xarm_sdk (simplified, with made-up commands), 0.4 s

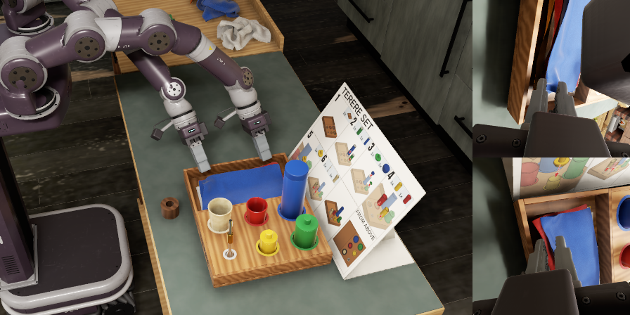R 637 -280 73, 24 -45 -86, 2 -89 46, 14. L 463 -282 68, 24 -60 -77, 2 -79 62, 14. Base. Camera 232 -1383 1158, 20 70 -68, 96 -26 2
right.set_servo_cartesian([637.0, -279.8, 72.9, 151.7, -11.9, 7.5])
right.set_gripper_position(124)
left.set_servo_cartesian([462.8, -282.0, 68.0, 141.0, -10.1, 9.3])
left.set_gripper_position(125)
base.move(0.0, 0.0, 0.0)

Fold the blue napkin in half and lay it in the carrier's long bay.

right.set_servo_cartesian([629.6, -266.8, 103.1, 153.9, -11.7, 7.0])
right.set_gripper_position(538)
left.set_servo_cartesian([456.0, -264.4, 96.8, 143.0, -9.9, 8.9])
left.set_gripper_position(540)
base.move(0.0, 0.2, 0.0)
